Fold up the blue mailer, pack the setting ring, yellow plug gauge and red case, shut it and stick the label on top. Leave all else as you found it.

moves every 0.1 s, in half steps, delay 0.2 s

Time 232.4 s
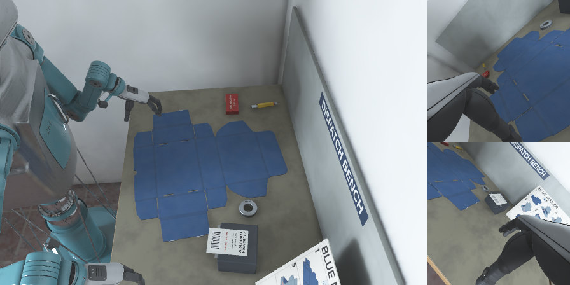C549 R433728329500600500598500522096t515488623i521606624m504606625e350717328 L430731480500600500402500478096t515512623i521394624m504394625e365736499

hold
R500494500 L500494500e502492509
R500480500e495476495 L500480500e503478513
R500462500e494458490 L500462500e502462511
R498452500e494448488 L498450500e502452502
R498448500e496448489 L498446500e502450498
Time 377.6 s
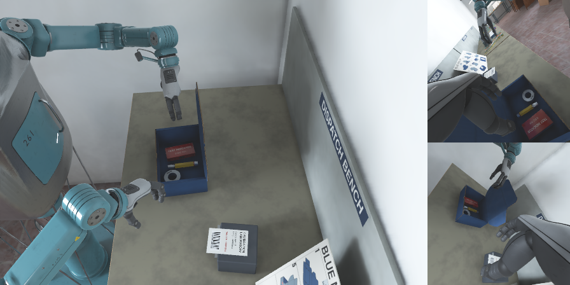C549 R454698365517599500551491586067t515505624i521588625m504588626e386678298 L462704459501600500475500597059t515491624i521417626m504416625e405678524

R502520548530512494500t500486499i500512499m500514500 L501480494506502462500t500496500i500504500m500504500
R502522546530512494500i500507499 L504480493506502462500t500499500i500502500m500501500
R502522548530512494500t500497499i500503499 L504480493507502461500t500492499i500506499m500503499
R500522547530512494500 L503482495507502461500t500499500i500501500m500501500
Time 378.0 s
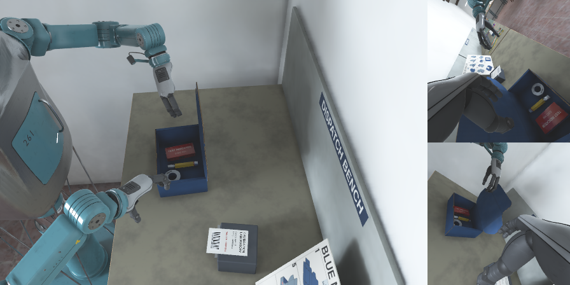C549 R454702374521596517557474578096t515491624i521603625m504603625e383684300 L463700458525597504476502597048t516485625i521422626m504422625e402678528

R500522547532512495500m501500499 L503482495506502462500t500493499i500505499m500504499
R500522547532514495500 L503482495508502463500t500502500i500498500m501500500
R502522546530514496500 L505482495509502461500m500499500
R502522548530512496500 L505482495507504461500
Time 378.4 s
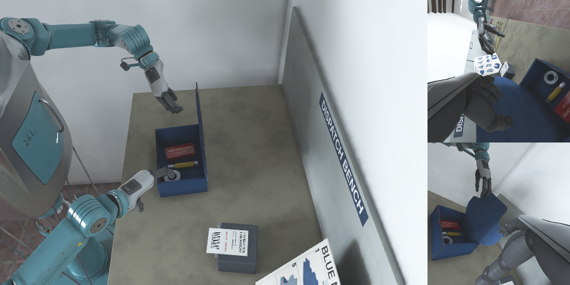C549 R455706385527589536562455564096t515488623i521603625m504606626e378694304 L465695457552585508478504598041t516481624i521425625m504424625e398679531

R502524548530512494500 L505482495506504462500
R500524547530512494500 L505482495506502462500
R500522547530512494500 L508482494507502461500
R500524547530514494500 L510480494507502461500
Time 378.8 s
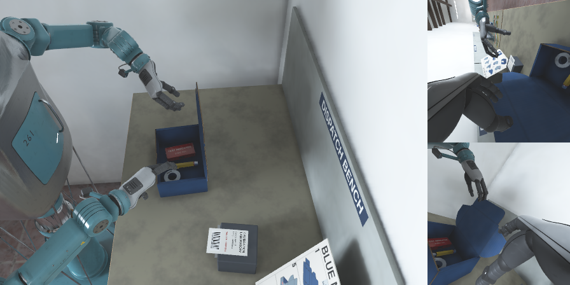C549 R456710396534578552566441547096t515488623i521602625m504606625e372705313 L467691456574567511482504598044t515482624i521424625m504424625e394681533

R502526548530514494500 L512480494508502463500
R505530548530512494500 L517474496508502463500
R514536548528512496500 L529468498506502464500
R530548540521510497500 L558470505503502476500
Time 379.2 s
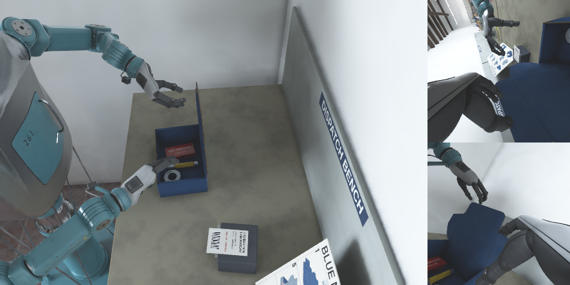C549 R456715406542564565567430525096t515488623i521602625m504606625e364716327 L470685455589543512484504599044t515483624i521424625m504424625e391685532

R543554528513506499500 L577478511
R534538512506502499500 L560486507500500498500
R514514503
hold
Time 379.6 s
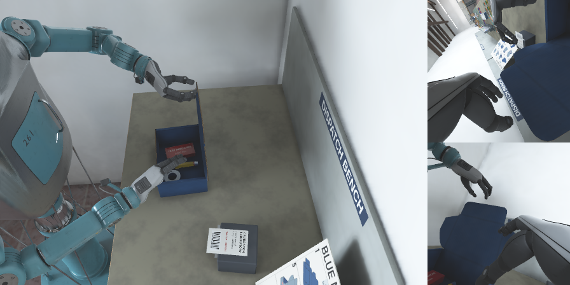C549 R462724415548552571566425510096t515488623i521602625m504606625e367719335 L481679456596526512486504599044t515483624i521424625m504424625e394685530

L496500501
hold
hold
R502500500
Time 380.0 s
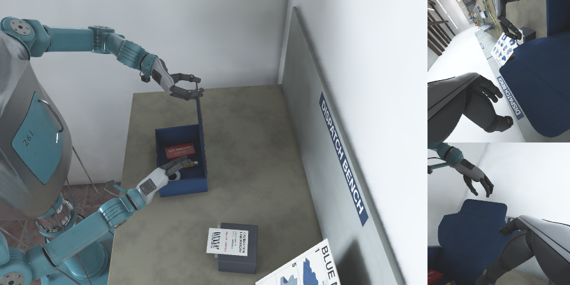C549 R464726415548551571566425509096t515488623i521602625m504606625e369718335 L483678456596526512486504599044t515483624i521424625m504424625e395685530

L500502500
hold
hold
hold
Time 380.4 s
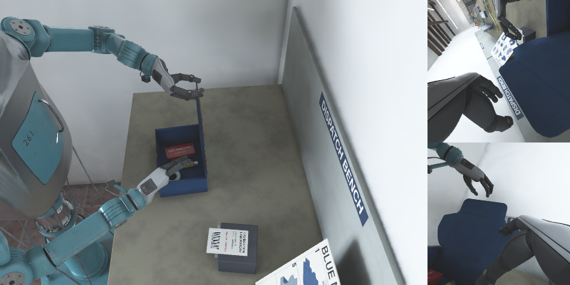C549 R464726416548551571566425509096t515488623i521602625m504606625e369718335 L484678456596526512486504599044t515483624i521424625m504424625e395685530

R500498502
R510504502 L502504500
R527512506500502498500 L504510501500502498500
R541516507 L506514501
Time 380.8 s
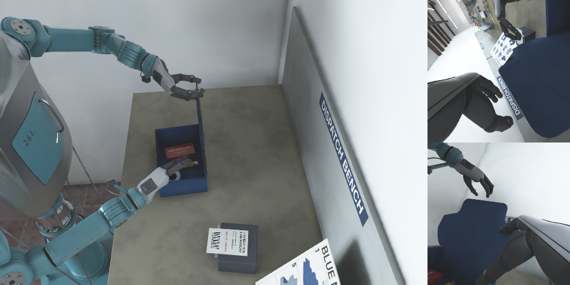C549 R464726416548551571566425509096t515488623i521603625m504606625e369718335 L484679456596526512486504599044t515483624i521424625m504424625e395685530

R543512508500502500500 L506514501
R532508503 L504514501
R516510502 L502512498
R504510499 L498512500502500500500
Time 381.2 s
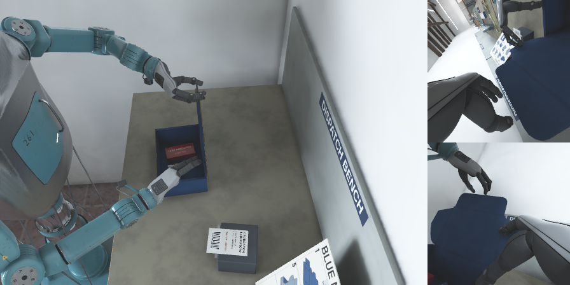C549 R472728417550550571565425508096t515488623i521603625m504606625e377717336 L485681456596526512487504599044t515483624i521424625m504424625e394686530

L488514499
R500508502t497499499 L478514497
Rt496498499 L472512496
L468516497
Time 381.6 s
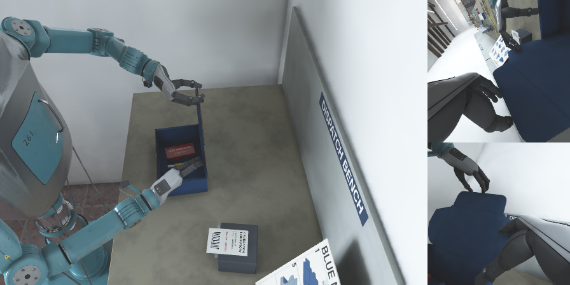C549 R473729417550550571566425508096t518489624i521603625m505606625e379716336 L483684456596525512487503599044t515483624i521424625m504424625e393687530

Rt495497499 L466520496
Rt495496498m499501500 L464528496
Rm499502501 L466538496
Rt495496498m498503501 L470548497i502500501
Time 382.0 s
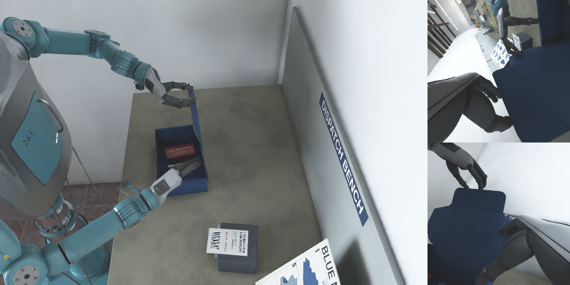C549 R473729417550550571565425507096t517490624i521603625m505605625e379716336 L476685455596524511487504599044t515483624i519424625m504424625e389690531

Rt494495498 L476556499i504501501
Rt493496498m500501500 L482556500
Rt494496498m501499499 L488554499
Rt493496498 L494554501i503501500
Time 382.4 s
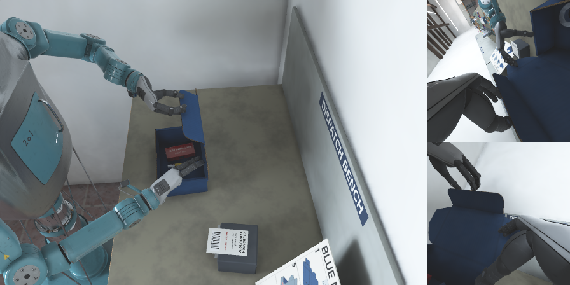C549 R473729417549550571566425507096t517488623i521603625m503607626e379716336 L469693454596525511487504599044t515483624i520423626m504424625e383694531

Rt492496498 L500556502i502501500
Rt491496498 L508556502
Rt492496498 L516554504
L520550504
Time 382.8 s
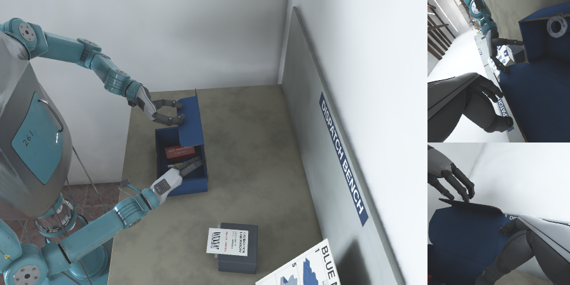C549 R473729417549550571566425507096t516488623i521603625m504606625e379716337 L468703454596525511487504599044t515483624i522424626m504424625e377699530

L520546504i500501499
L520536502
Rt493495497 L522526503
L518516504i500499500
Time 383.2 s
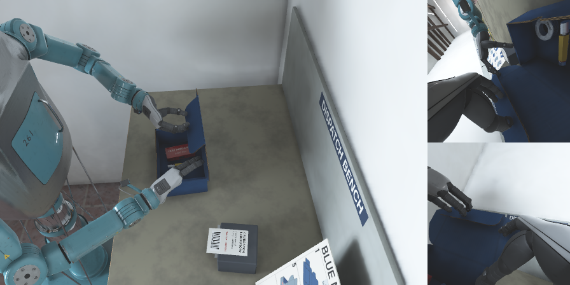C549 R473729417549551571566425507096t515488623i521603625m504606625e379716337 L471712454596525511487504599044t515483624i522425625m504424625e375702527

L510508502
hold
Li500499501
Rt492494497
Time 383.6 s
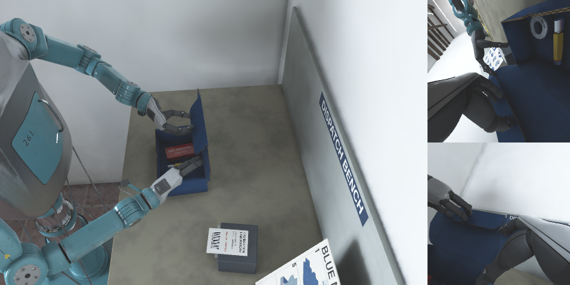C549 R473729417549550571566425507096t516489623i521603625m504606625e379716337 L473715455596525511487503599044t515483624i522425625m504424625e376703526

R498504498t498505501i500495501m500493501 L486496499500500502500t500506500i500492501m500494500
R495492495t499512501i500489500m500488500 L456484496497498503500t500511500i500484500m500488500
R494482488497500497500t500512501m500488500 L436476500490496510500t500511500i500482499
R495474485491502494500t501511501i500494499m500489500 L433478507482494516500t500508500i500489499
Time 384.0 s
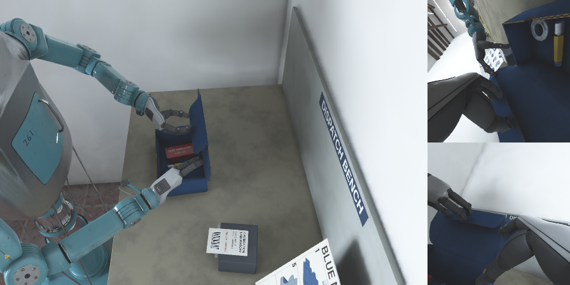C549 R473729417549551571566425508095t515491624i521599626m504602625e379716337 L471714455596526511487504599050t515486624i521421626m504420625e375703526

R498474483488504491500i500499499m500495500 L445484516475492521500i500499500
R502480484486504491500i500497500m500496500 L465490527471492518500t500501500i500504500m501499500
R504482482483504492500t500499498i500501500m500499500 L484492535468490513500
R504484482483504492500t500502500i500492500m500495500 L496498538467488511500
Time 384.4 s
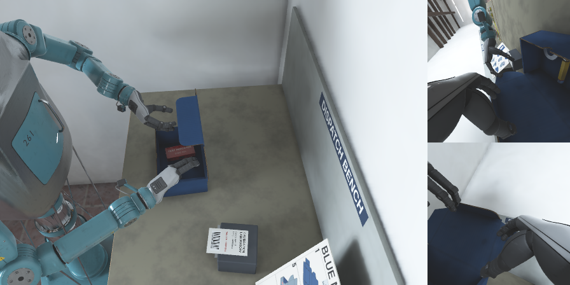C549 R473724414553553566563423511071t515505626i521591625m504590625e375717337 L458711457591540511481516597070t515495624i521408625m504412625e367702531

R504484482485504493500t500499499i500498500m500499500 L503500542467488509500
R504484484485504493500t500504500i500498500m500498500 L509502543465488509500
R504484484483504492500t500500499i500502500m500502500 L513502544465488509500
R504484482484504490500 L512502546466488507500
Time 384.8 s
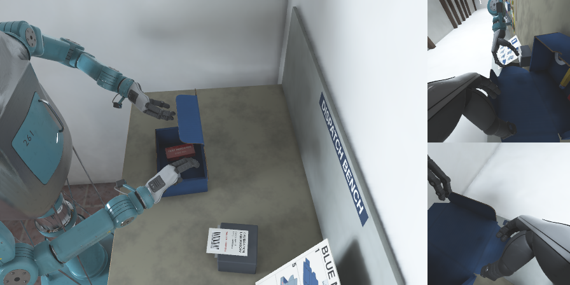C549 R474720410558557558559422519067t515505625i521587625m504587625e373718337 L457710465587549507472537589069t515495624i521411625m505411625e359701534

R504484482484504490500t500499500i500501500 L510500545468488507500
R506484483485504493500 L511502543468488507500
R508484483485504493500 L513502544468488507500
R510484482483504492500 L512504546466488507500
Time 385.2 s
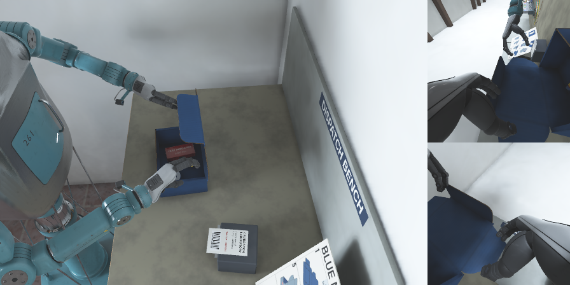C549 R475717406563560549555421527068t515505624i521588626m504589625e371719338 L459711475583556501462555574069t515495624i521411625m505411625e353701534

R513486480483504492500 L510502545466488507500
R516486483483504492500 L511502543466488507500
R526486485487504493500 L515502544467488509500
R538488488491502494500 L518502547467488509500
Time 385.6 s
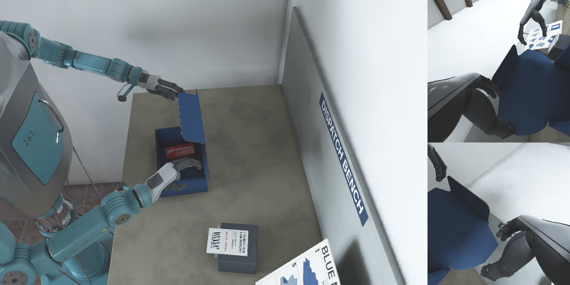C549 R477714401568562540551422535068t515505624i521588626m504589625e372718337 L462711484580560493453569554069t515495624i521411625m505411625e349702533

R547494492493502496500 L530502548470488507500
R549496499 L550502550472490506500
R550496507 L571500539481492504500
R549496517 L588496518491496502500
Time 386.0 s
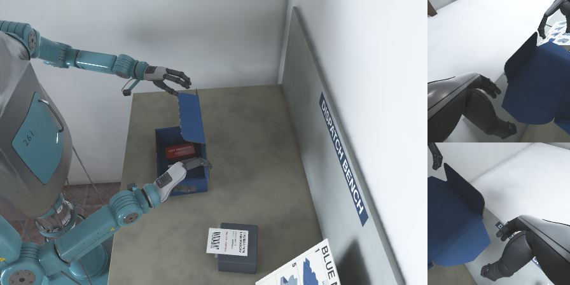C549 R485712399570562534549422539068t515505624i521588626m504589625e378716336 L467712493577562486445577533069t515495624i521411625m505411625e348702533

R537498519 L575494503
R518498510 L539496499
R502498502
L498500500
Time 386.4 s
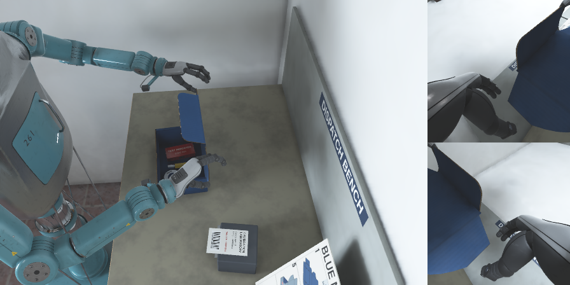C549 R495711402570562534549422539068t515505624i521588626m504589625e387713339 L483711497576562483443577526069t515495624i521411625m505411625e363700534

hold
hold
hold
hold
